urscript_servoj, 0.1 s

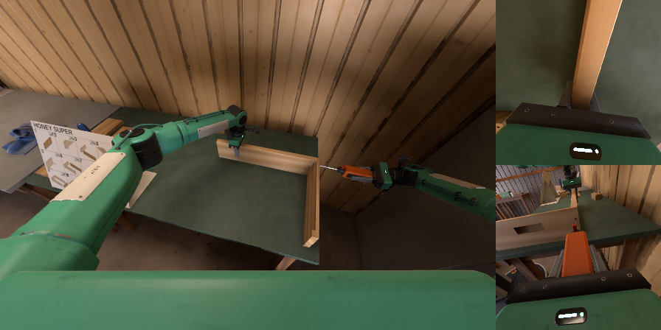R joints 56 67 -91 62 -1 74 -125, 575 -470 869, 28 93 -24, 96 -28 2, 42. L joints 76 10 -90 55 80 -81 -59, 720 47 855, -1 1 -100, -96 27 2, 22. Torso joints 673. Base. Head 0 50. Camera 133 -2 1460, 64 0 -77, 0 -100 0
servoj([0.9749, 1.1682, -1.5967, 1.0818, -0.0258, 1.2852, -2.1734]) # right
rq_move(158) # right
servoj([1.3233, 0.1678, -1.5795, 0.9663, 1.3964, -1.4074, -1.0273]) # left
rq_move(204) # left
set_torso([0.673])
set_base([0.000, 0.000, 0.0000])
set_head([-0.0014, 0.8730])

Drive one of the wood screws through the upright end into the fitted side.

servoj([0.9814, 1.1602, -1.6003, 1.1042, -0.0298, 1.2601, -2.1525]) # right
rq_move(181) # right
servoj([1.3233, 0.1538, -1.5846, 0.9775, 1.3893, -1.3997, -1.0072]) # left
rq_move(255) # left
set_base([0.000, 0.000, -0.0002])
